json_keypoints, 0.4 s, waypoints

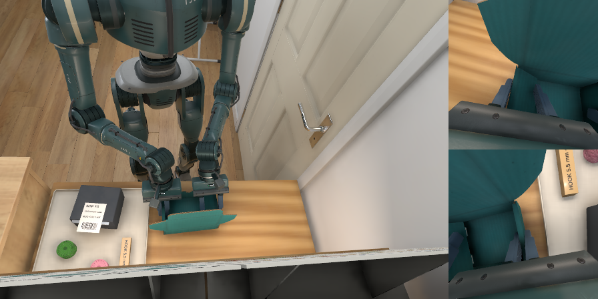R 469 -109 39, 34 -7 -94, -20 -98 0, 9. L 524 35 49, 67 -8 -74, -21 -97 -8, 45. Base. Camera 763 -159 875, -46 32 -83, 36 92 16
{"right": {"points": [428.8, -101.0, 151.2, 472.3, -95.3, 38.5, 466.5, -123.5, 38.5]}, "left": {"points": [444.0, 45.3, 137.9, 517.6, 4.0, 46.7, 531.2, 66.8, 52.0]}, "base": [0.0, 0.0, 0.000]}

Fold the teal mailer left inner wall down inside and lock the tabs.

{"right": {"points": [429.1, -101.5, 150.7, 471.5, -99.8, 38.0, 467.4, -119.6, 37.9]}, "left": {"points": [446.9, 41.7, 108.2, 533.0, 3.3, 27.3, 546.3, 65.1, 37.4]}, "base": [0.0, 0.1, 0.000]}
